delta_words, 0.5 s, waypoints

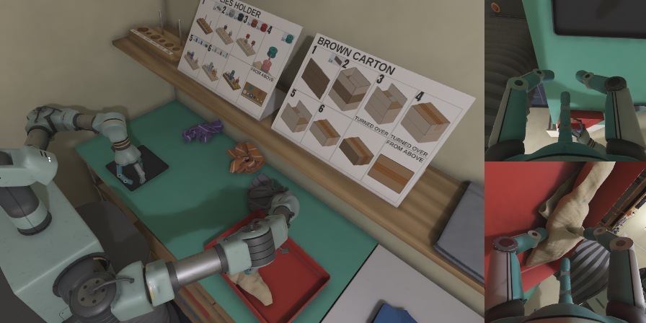R 66 992 494, -55 66 -51, -48 -75 -46, 65, tips 0 -41 147, 35 20 147, -35 20 147. L -352 943 806, 22 96 -19, 19 15 97, 39, tips 0 27 146, 24 -14 147, -24 -14 147. Base. Camera 1043, 4 71 70, 100 -6 0

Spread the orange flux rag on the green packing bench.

R right 17 up 28 away 16 tipaway 7 tipright 8 open 4t500498500i502501500m498501500 L right 0i499500500m501500500 B500500500
